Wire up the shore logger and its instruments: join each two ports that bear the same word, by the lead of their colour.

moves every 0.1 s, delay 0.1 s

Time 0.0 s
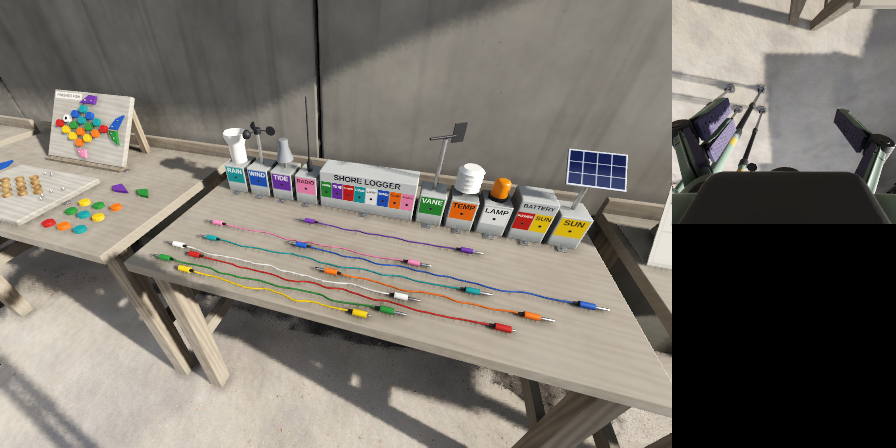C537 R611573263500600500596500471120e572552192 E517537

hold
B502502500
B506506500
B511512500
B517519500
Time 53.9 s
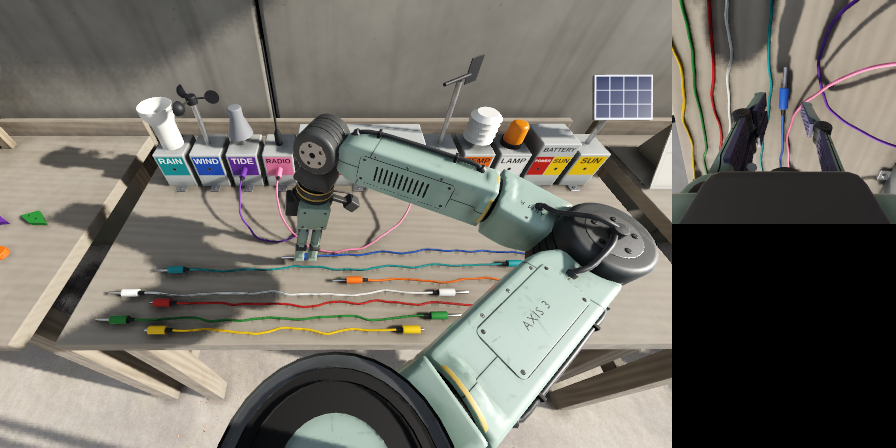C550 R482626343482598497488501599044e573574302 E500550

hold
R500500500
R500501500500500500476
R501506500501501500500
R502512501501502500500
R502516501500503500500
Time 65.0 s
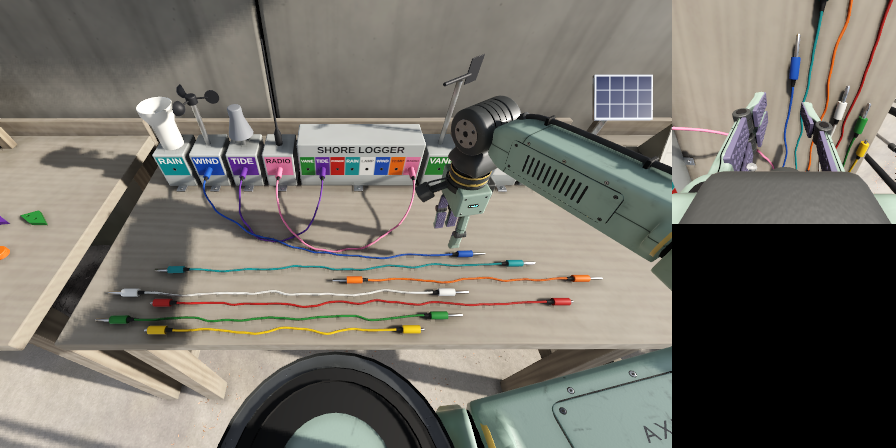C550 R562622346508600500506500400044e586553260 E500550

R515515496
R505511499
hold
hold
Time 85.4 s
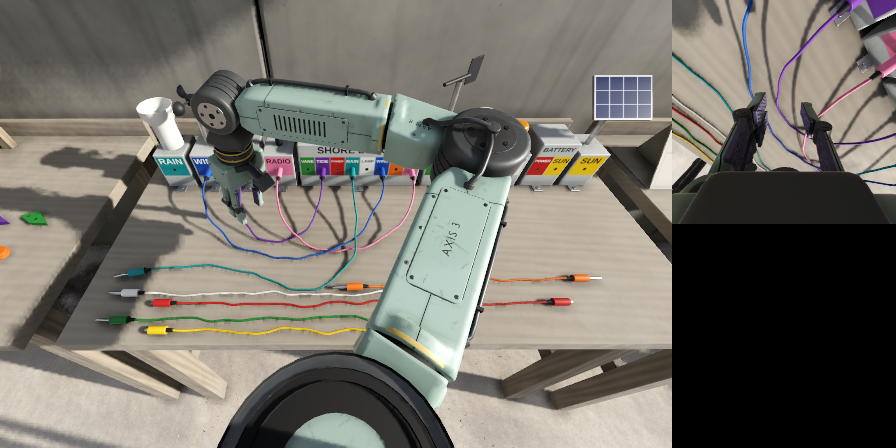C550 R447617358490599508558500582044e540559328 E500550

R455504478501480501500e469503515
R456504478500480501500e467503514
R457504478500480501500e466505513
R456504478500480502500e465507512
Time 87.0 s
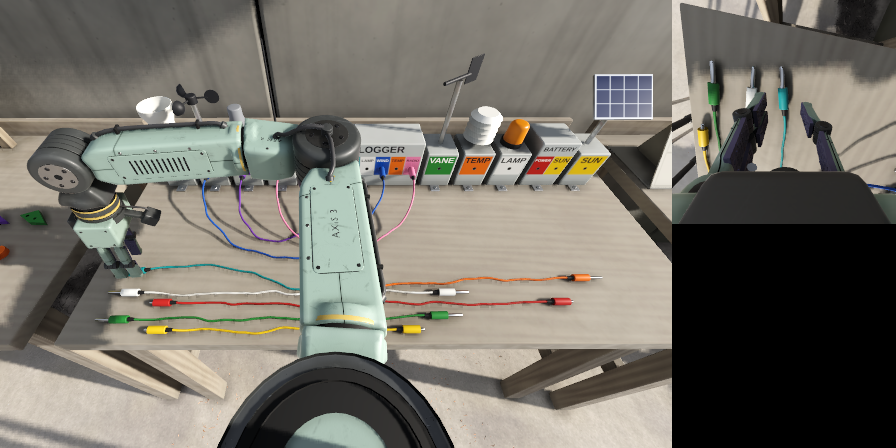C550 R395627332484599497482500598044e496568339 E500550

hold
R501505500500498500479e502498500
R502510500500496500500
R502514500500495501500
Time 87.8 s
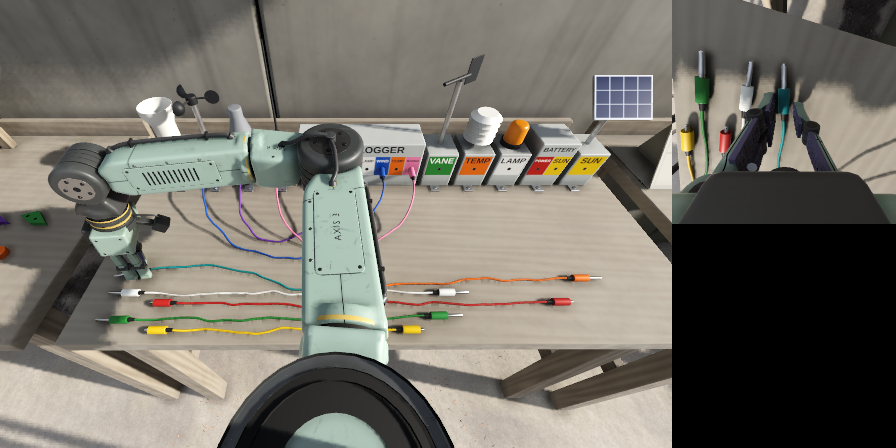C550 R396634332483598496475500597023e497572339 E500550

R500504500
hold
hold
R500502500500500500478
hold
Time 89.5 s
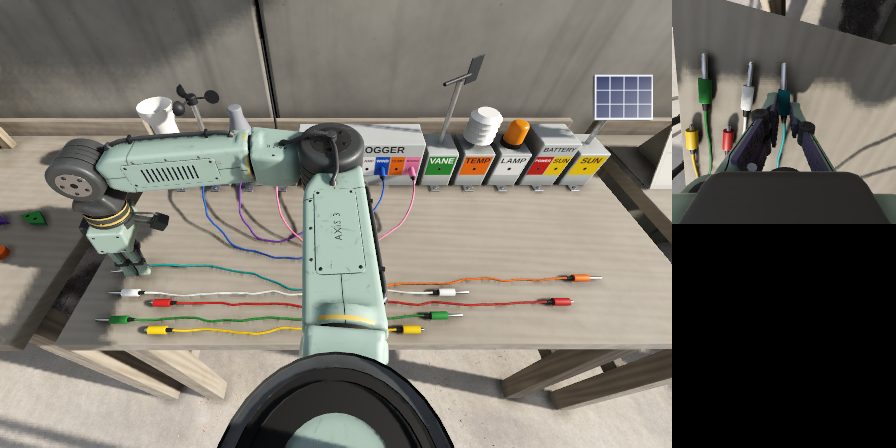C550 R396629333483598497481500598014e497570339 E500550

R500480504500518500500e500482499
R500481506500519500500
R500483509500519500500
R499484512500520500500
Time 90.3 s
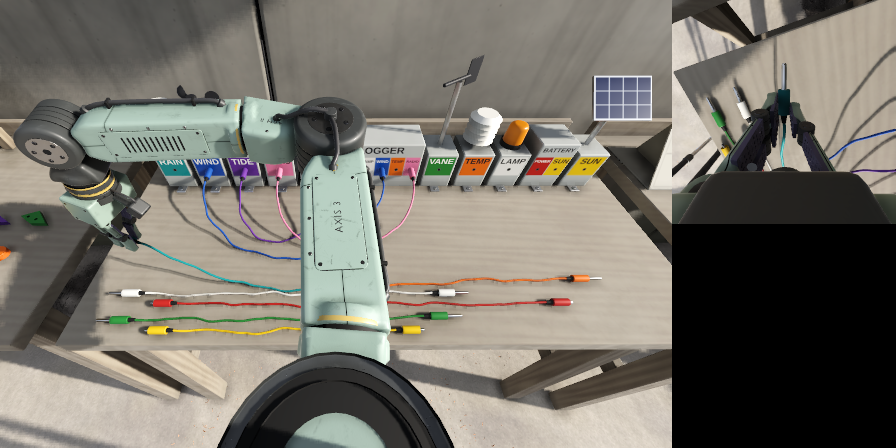C550 R396616342483598506535500594014e496560338 E500550

R500497520500519500500
R499498521500520500500
R499499520500519500500
R499500519501519500500
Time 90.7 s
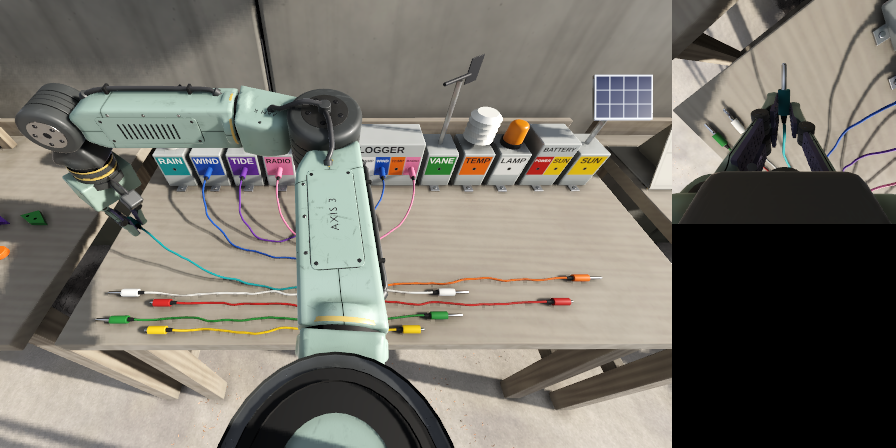C550 R395615350486599510559501581014e494558338 E500550

R500500520501520500500
R500500520500520500500e493496499
R499500520500519500500e492494498
R499500520500519500500
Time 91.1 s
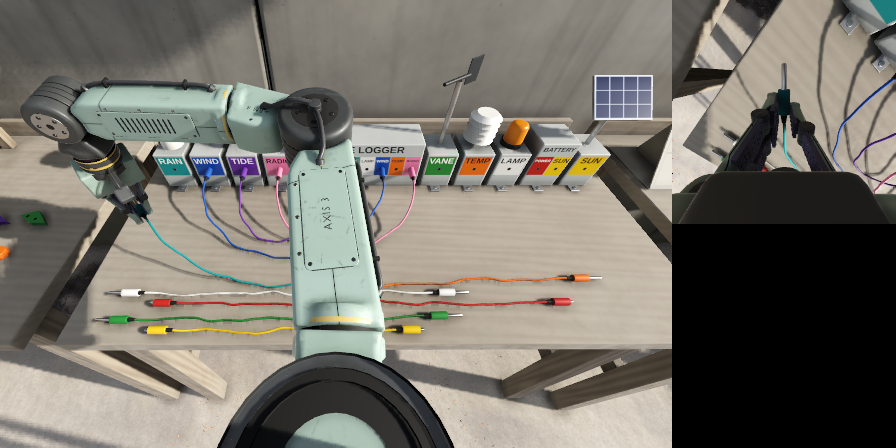C550 R395615358489599513579500561014e491557337 E500550

R500501521501520500500
R500502520501519500500
R500502520500519500500
R500503519500519500500
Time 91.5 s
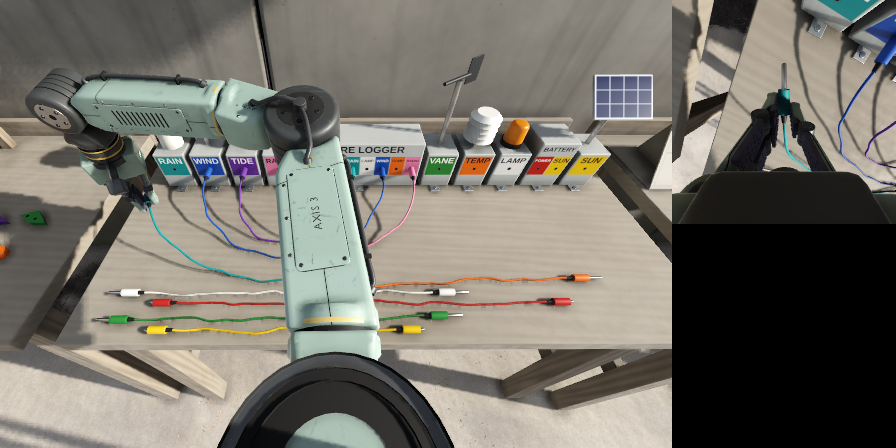C550 R395616366493598516593500538014e487557337 E500550

R500504520500520500500
R499505519501519500500e487500498
R500506521501519500500e487501498
R500507521501516500500e488503498
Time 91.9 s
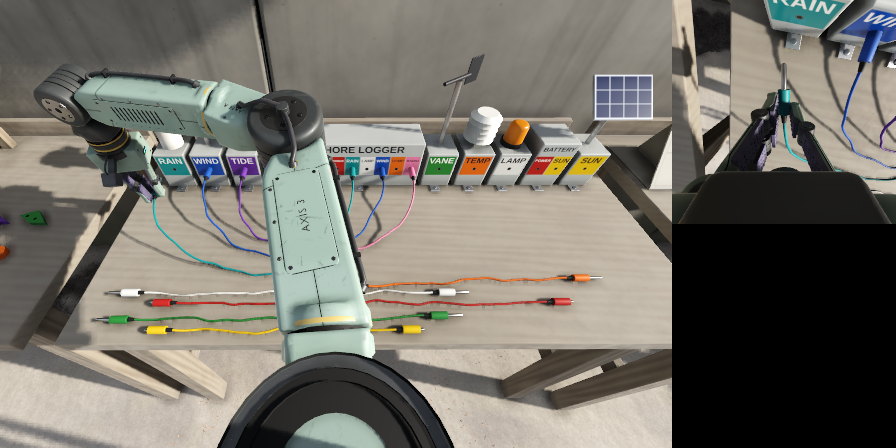C550 R395618374498598517599500511014e482558336 E500550

R500510521500511500500e488507499
R499510518
R500507511
hold
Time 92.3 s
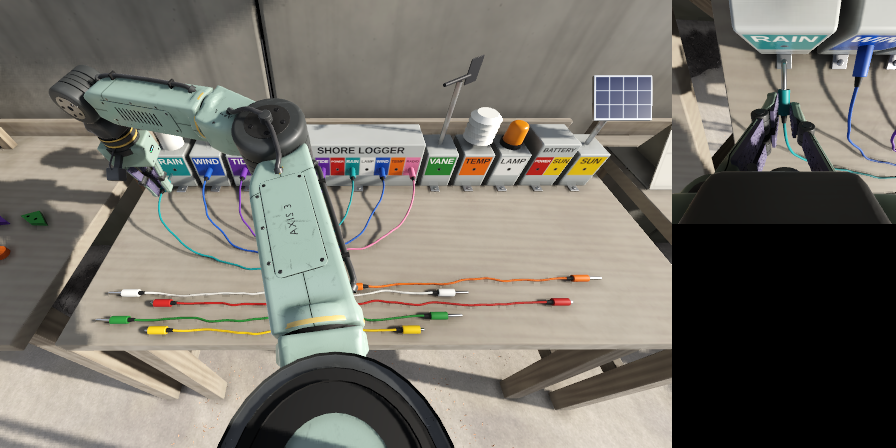C550 R395622381500599517600500501014e478561336 E500550

hold
hold
R500499503
R500499506
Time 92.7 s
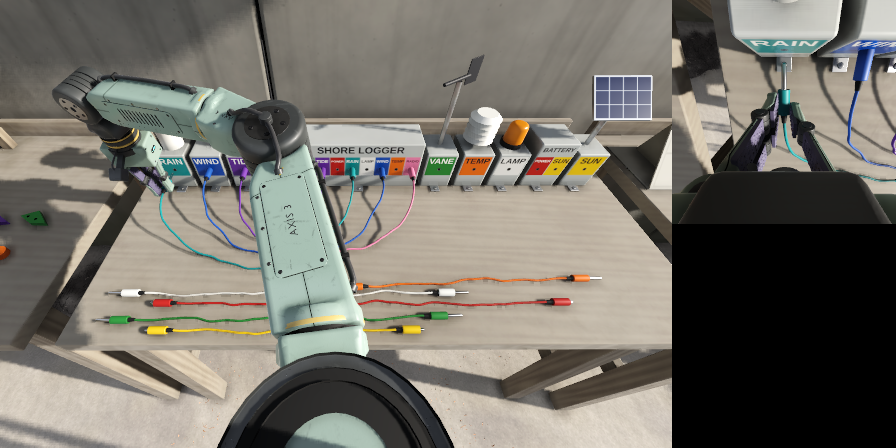C550 R395622382500598518600500501014e478561336 E500550

R500499509
R500500510500501501500
R500500511
R500500511
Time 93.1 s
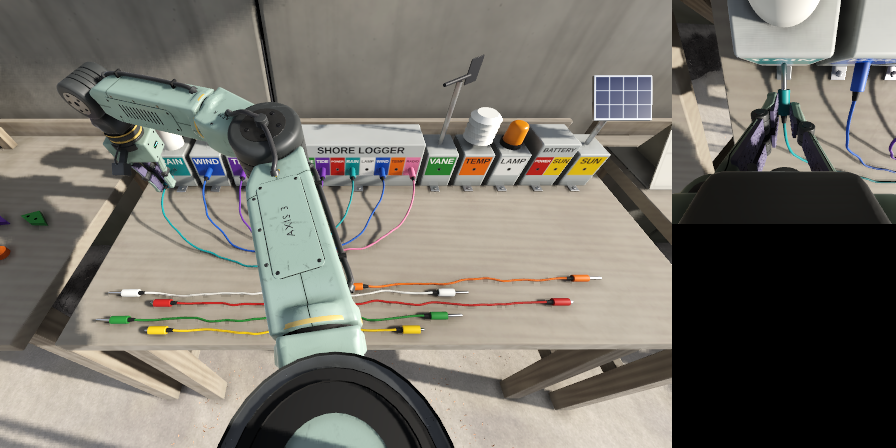C550 R395621386499599517600501501014e476562335 E500550

R500500512
R500500511
R500500513
R500501514
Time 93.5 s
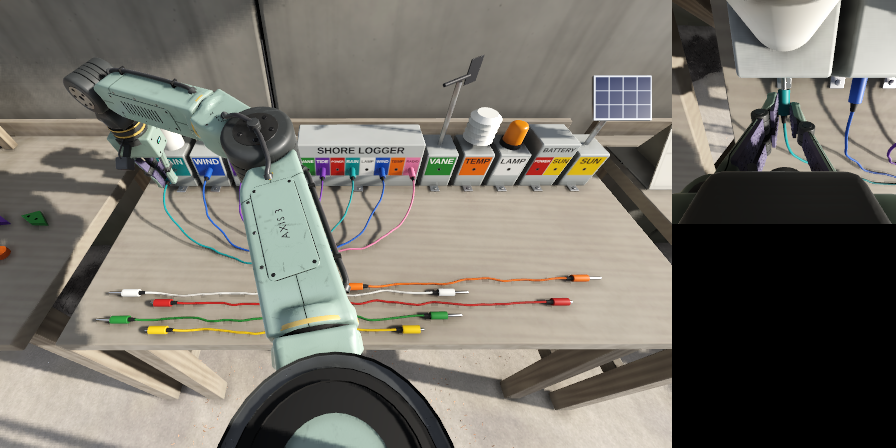C550 R395621389500599516600500501014e473563335 E500550

R500501514503500500500
R500501514505500500500
R500501515
R500500512504499501500
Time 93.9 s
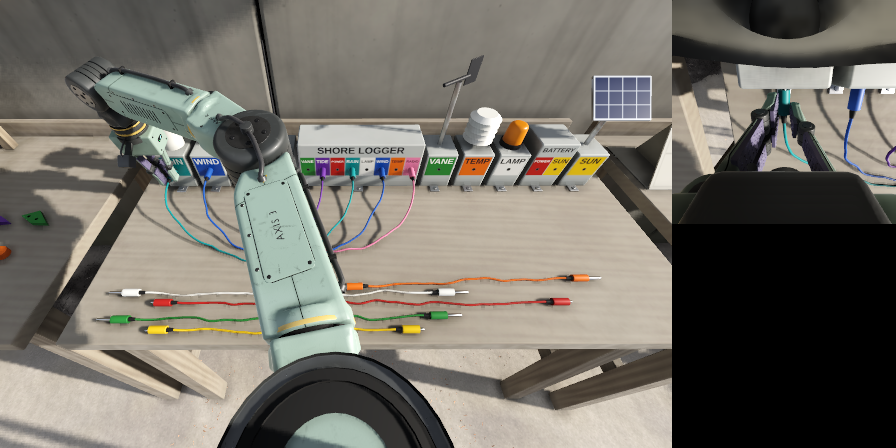C550 R394622392500598518600499500014e472564335 E500550

R500500509
R500500507503500501500
R500500507
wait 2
R500500504501500500500
R500499501499500500512
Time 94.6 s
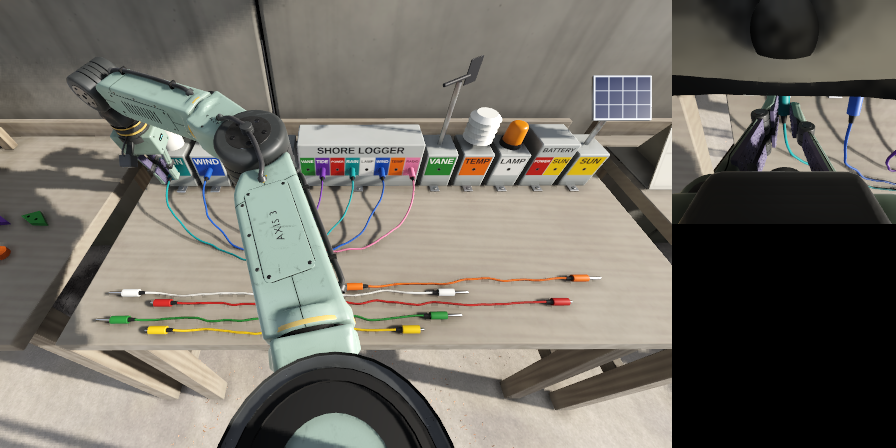C550 R394622393500598519600500501014e472564335 E500550

hold
R500500500
hold
R500498499
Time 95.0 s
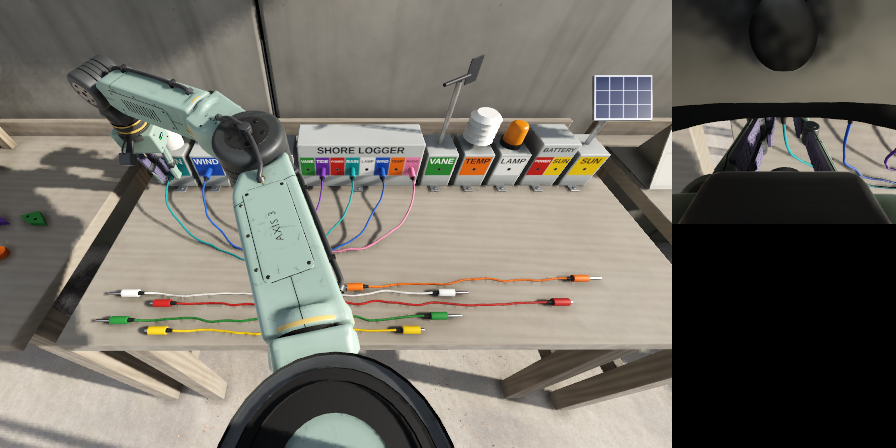C550 R395622392500598517600500501026e472564334 E500550

R501491496e504492500
R503484490500499500500e509487501
R512479482500496500500e526483504
R524480476499492500518e542482506
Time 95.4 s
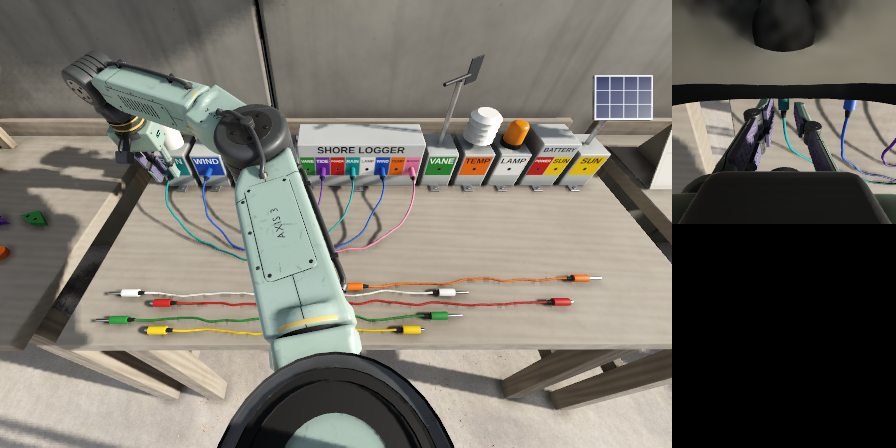C550 R395617390500598518600500502026e477559335 E500550

R537487472499487500500
R545495471498483500500
R549502471498480500500
R549504472498480500500e562498497
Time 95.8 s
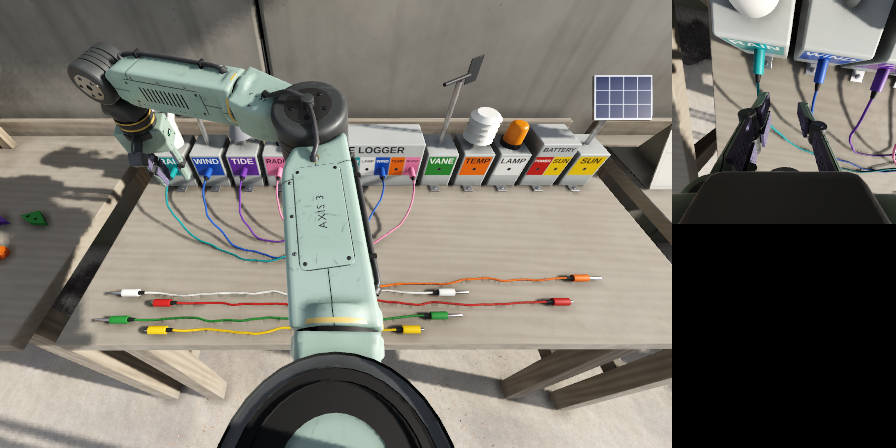C550 R410613379496598517598500521043e501556337 E500550

R550505472498480499500e560498493
R549504473498480499500e556501490
R550504472498480499500e555504487
R551505472498480499500e554505483
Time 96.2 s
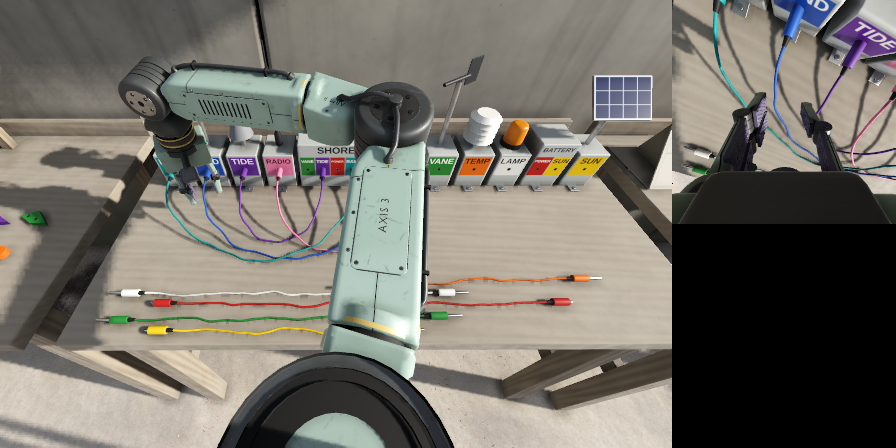C550 R430614368492599514588500547044e525556333 E500550

R550505472498480498500e553505480
R550505472498480498500e552507477
R550504472498480499500e549508474
R549504472498481499500e548511471
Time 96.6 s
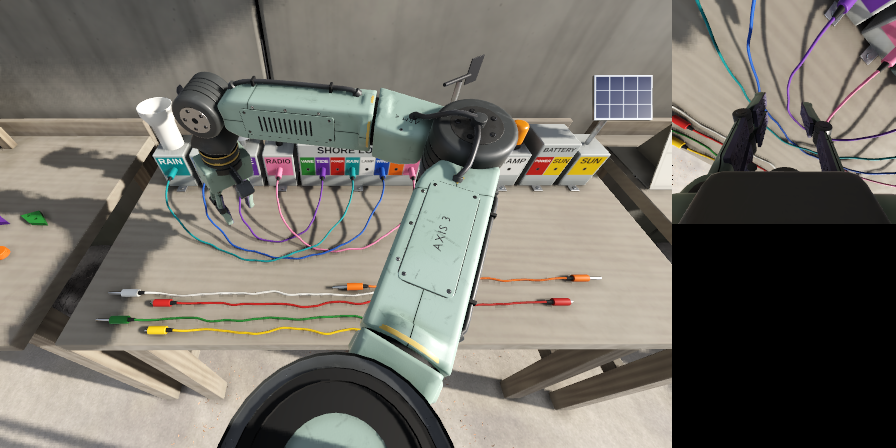C550 R451616356490599511572500570044e546558324 E500550

R550505472498480499500e546510467
R550505473498480498500
R551504473499480498500
R549504472499480499500
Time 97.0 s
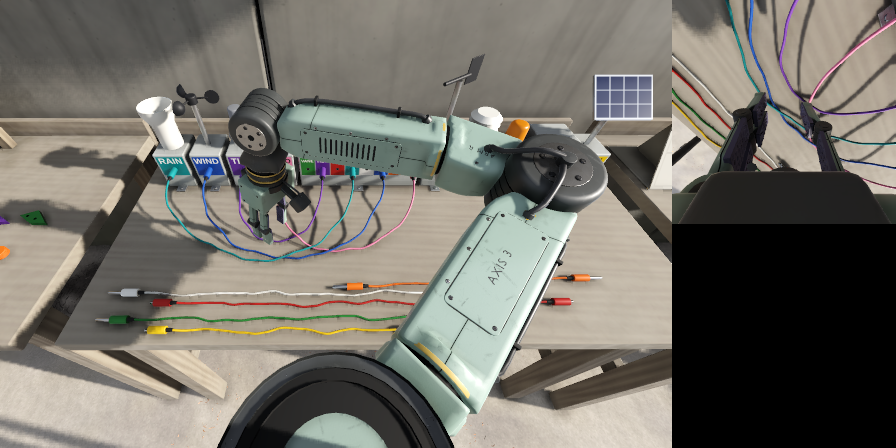C550 R471618345489599506550500586044e565562310 E500550

R551505472499480499500e537511453
R549504473499481498500
R550504472499480498500
R549505472499480498500
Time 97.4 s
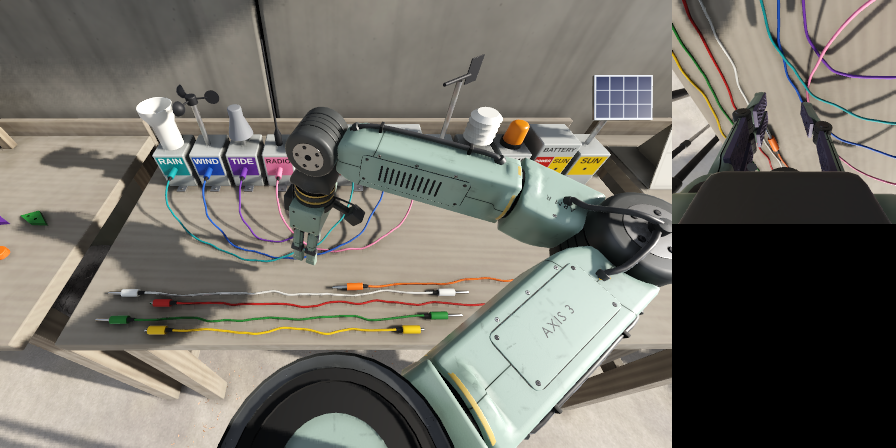C550 R491619334490599503525499597044e580568290 E500550

R545508475499482499500
R539511479499485499500e516512453
R526515486499490499500e510510468
R513515493
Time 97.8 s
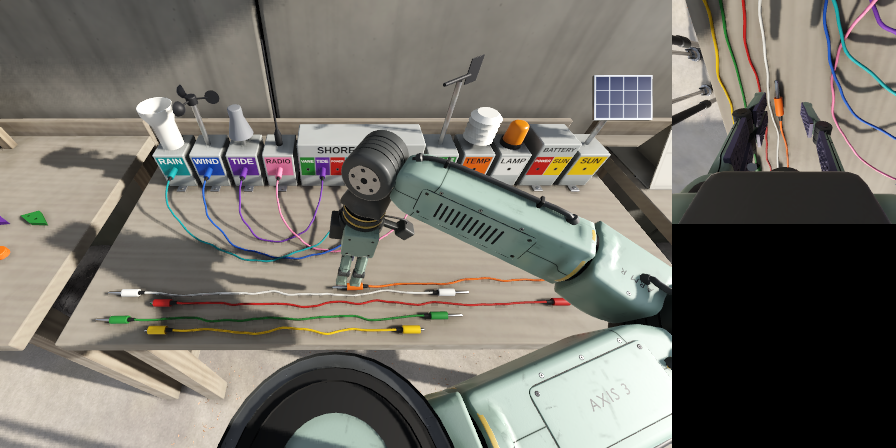C550 R509623325490600500501500600044e587574271 E500550

R504511498500499499500
hold
hold
hold
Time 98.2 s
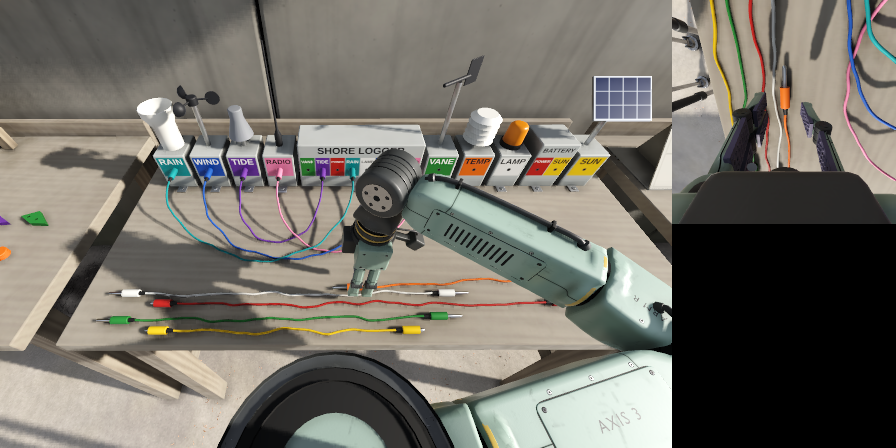C550 R510627324491600500499500600044e588576269 E500550

R501506501500499500479
R502512502500498500500
R502515502500498500500
R501515501
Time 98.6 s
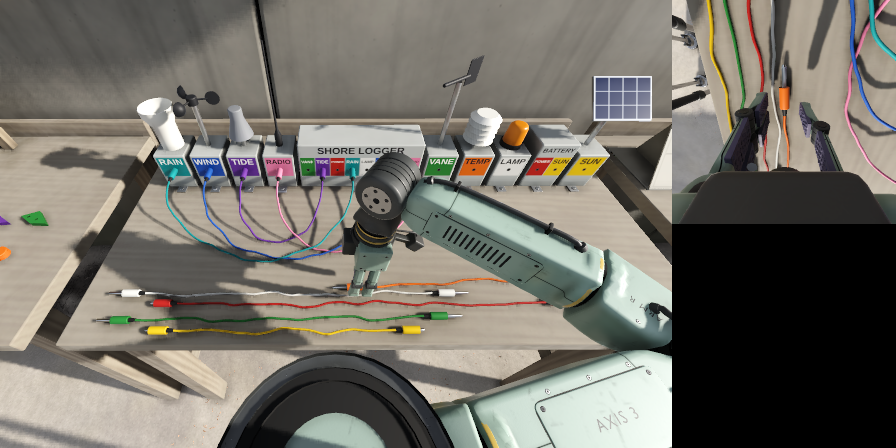C550 R511630324491600500497500600033e588578269 E500550

R500512500500499500500
R500509500
R500506500
R500504500
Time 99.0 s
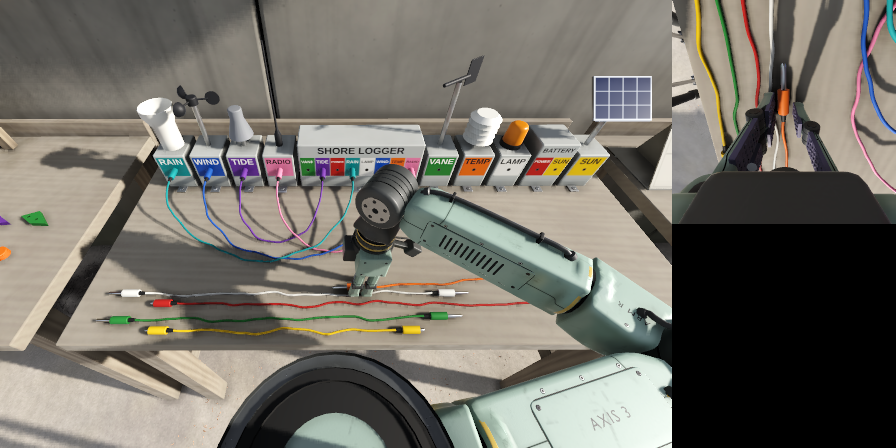C550 R511634324491600500496500600023e588580269 E500550

R500505500500500500477
hold
hold
hold
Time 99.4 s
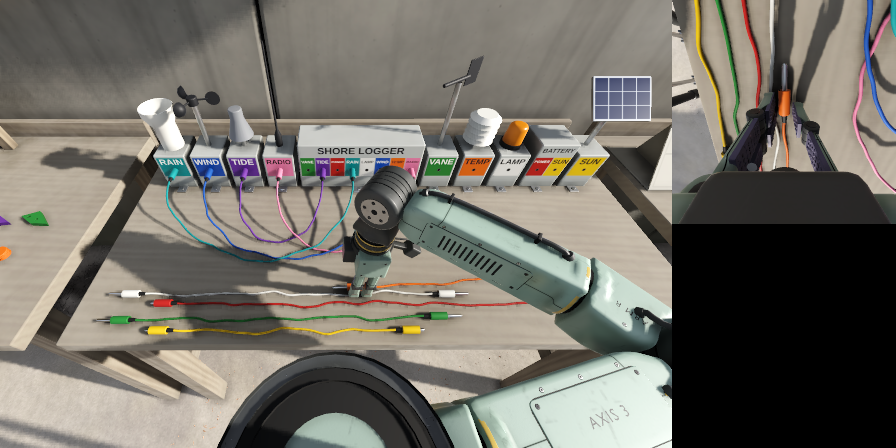C550 R511635324492600499496501600017e587580270 E500550

hold
hold
hold
hold
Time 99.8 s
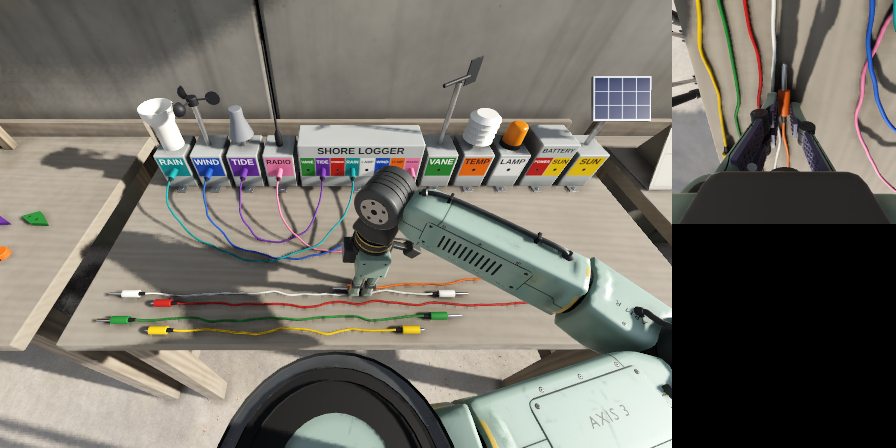C550 R511635324492600499496501600014e587580270 E500550

hold
hold
R500492503501501500500
R500479503501504500500
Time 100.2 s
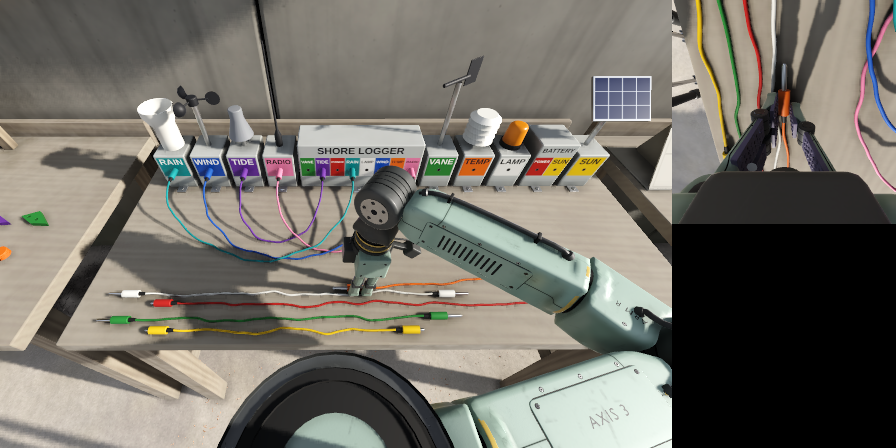C550 R511635324492600499497501600014e587580270 E500550

R501471503501510500500e501483499
R503469504500515500500e500480500
R505472509500518501500e499481500
R507475514500520501500
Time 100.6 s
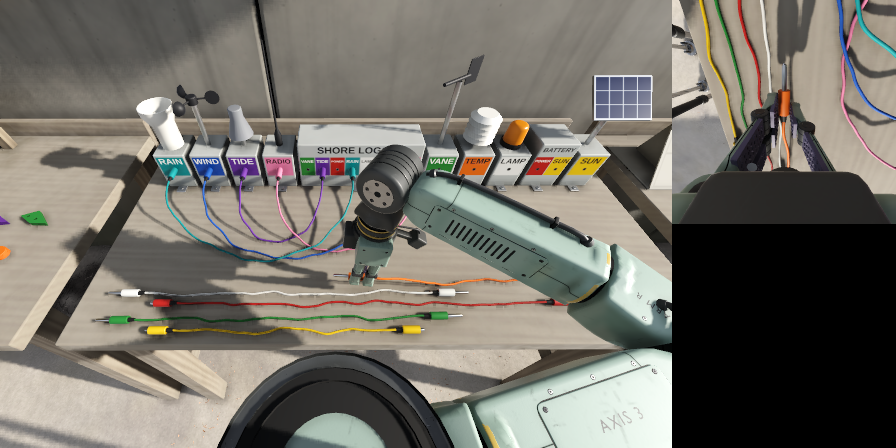C550 R512623326492600501512500599014e587572269 E500550

R510481520500521500500
R512486524500521500500
R514492527500520500500
R515497527500520500500
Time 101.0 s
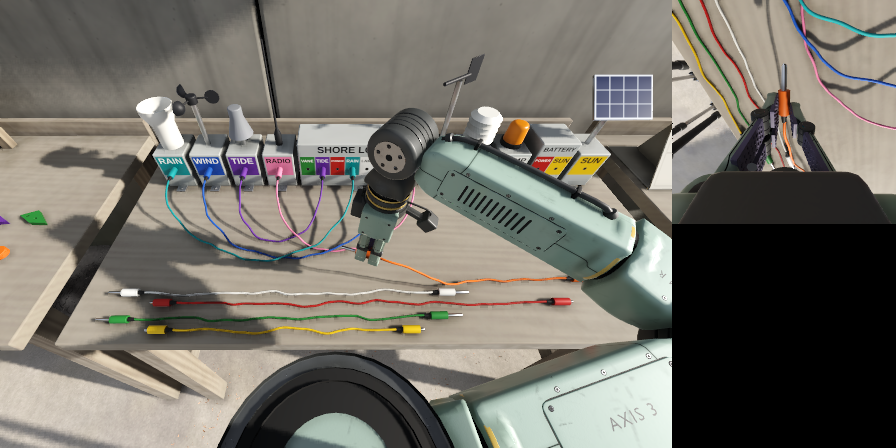C550 R516615334492600503540500592014e587567272 E500550

R515499528500521499500e497491509
R515500528500521499500e497491509
R515500528501520500500e496492509
R515500528501520500500
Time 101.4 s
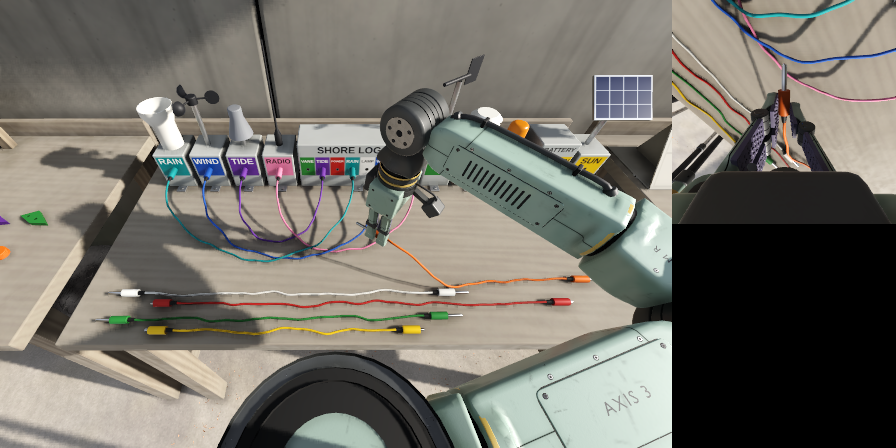C550 R522615345494600505565501576014e585565275 E500550

R515499528501520500500
R515500527500521499500
R515500527500521500500
R515500528500521500500
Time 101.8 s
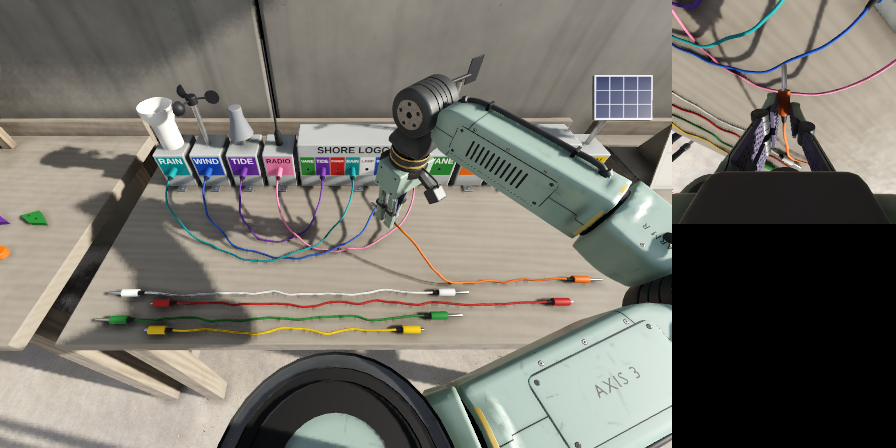C550 R528615357495600506584500555014e583563280 E500550

R514501528501520500500e494494513
R514502528501520499500
R512503528501520499500
R511505529500520500500
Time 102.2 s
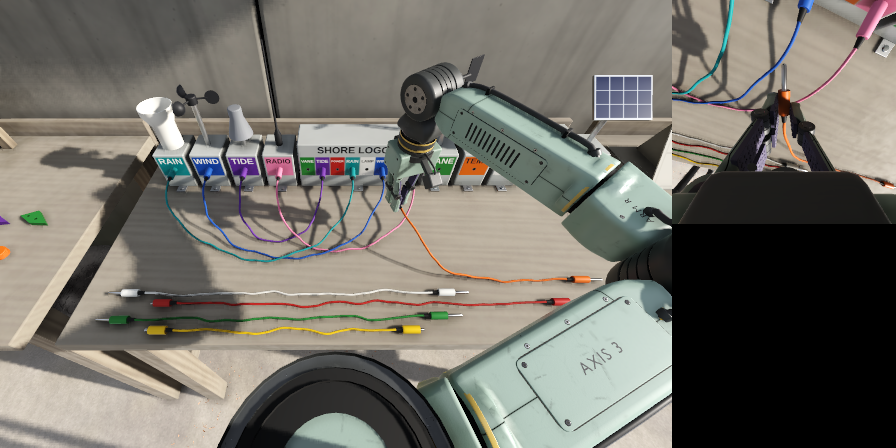C550 R534615368498600508596500529014e581562287 E500550

R509508530500519500500
R506510529500517500500
R503511525501511499500e490503519
R501510520501505499500e492502514
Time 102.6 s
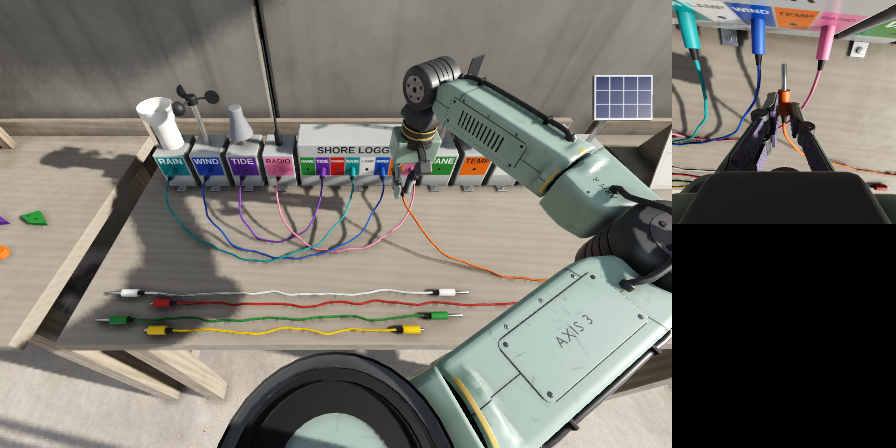C550 R537619380499600507600500503014e576563295 E500550

R500506512e495500508
hold
hold
R500500499
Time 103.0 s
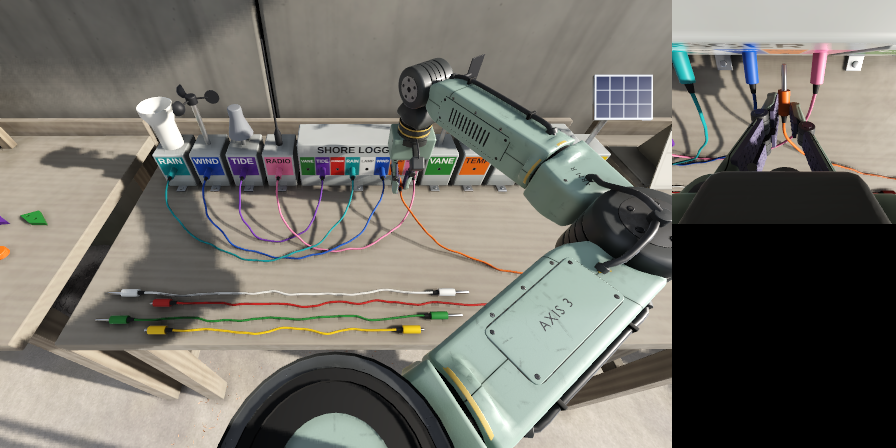C550 R537621384500600508600500501014e575563297 E500550

R500500500
R500500502
R500500505500500501500
R500501508
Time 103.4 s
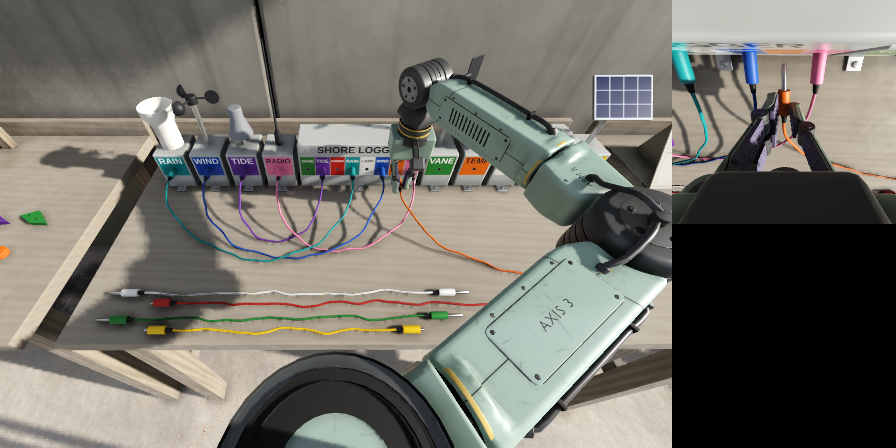C550 R537621385500600508600500501014e575564298 E500550

R500501510
R500500510
R500500511
R500500511
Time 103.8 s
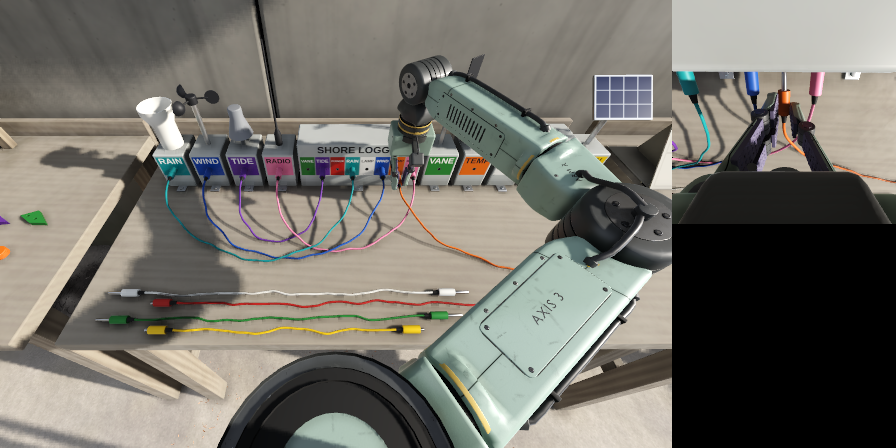C550 R537621389499600508600500501014e573564301 E500550

R500500511
R500500513
R499500513
R499501512503500500500
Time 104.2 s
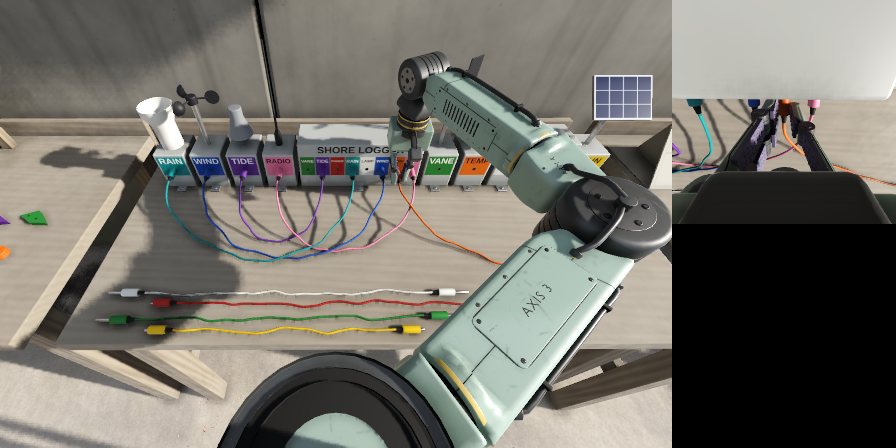C550 R537621392499600506600501501014e570565305 E500550

R500501513505500500500
R500501512505500500500
R500500510504500500500
hold
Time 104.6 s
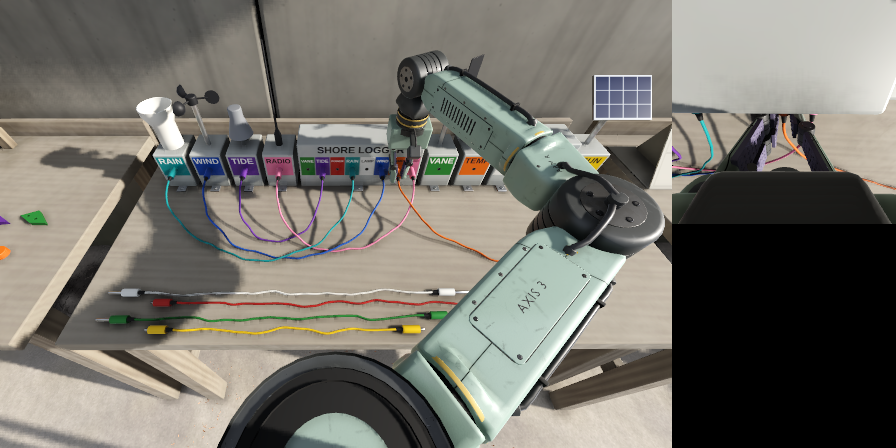C550 R537621395499600509600500501014e570566305 E500550

hold
R500500504501500500500
R500500501499500500512
R500500500
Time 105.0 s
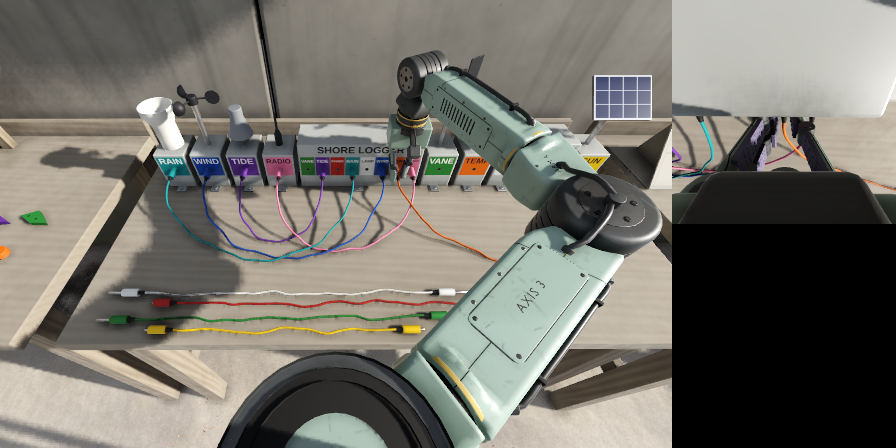C550 R537621395499600508600501501014e570565305 E500550

hold
hold
hold
hold
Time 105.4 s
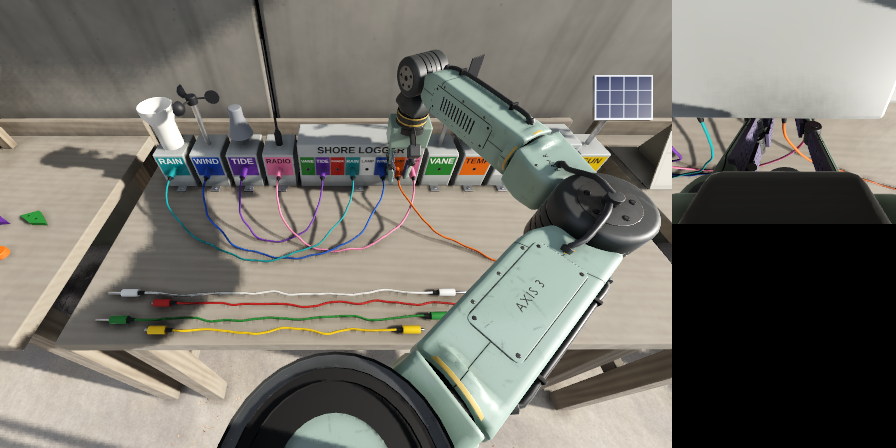C550 R537621394499600508600500501026e570565305 E500550

R500499499
R500492495e502492496
R502484490500501500500
R509480482500504500500
R517481476500509500518
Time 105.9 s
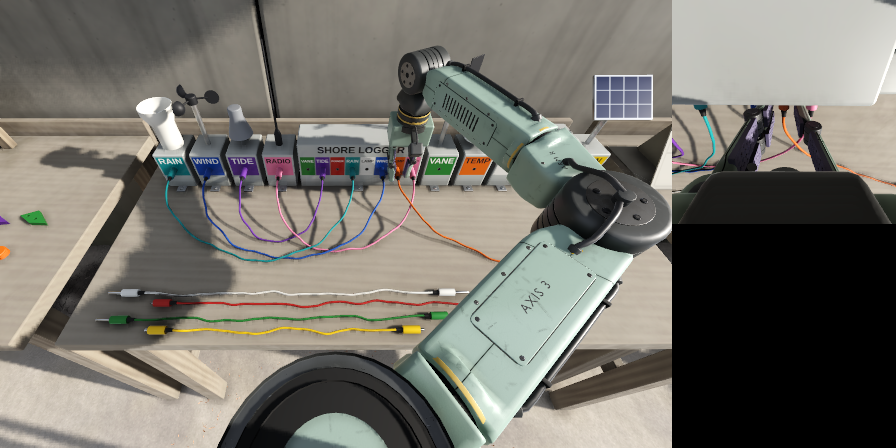C550 R537617392500600508600500500026e572562302 E500550

R525487473500514500500
R528494473501517500500e517493469
R530501473501519500500e516495469
R530503474500519500500e514497470
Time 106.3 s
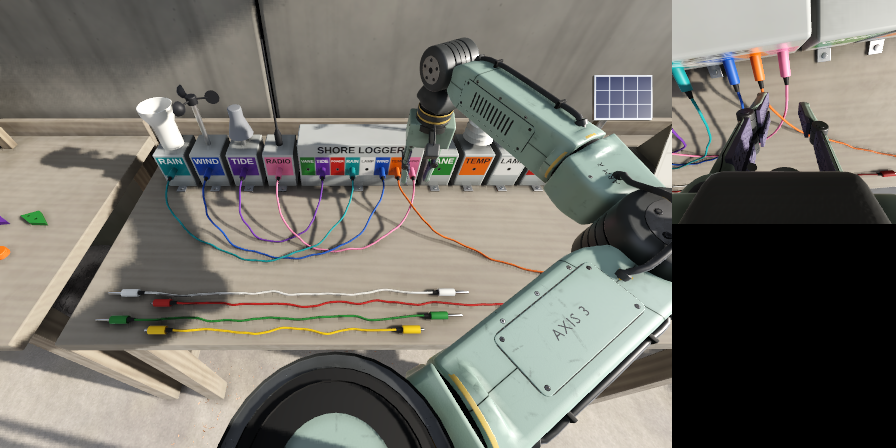C550 R548613381502600510598500480044e579559289 E500550

R531504475500519500500e513500470
R531504475500519500500e511499471
R531504475500519499500e510499471
R531504475500519499500e509500471
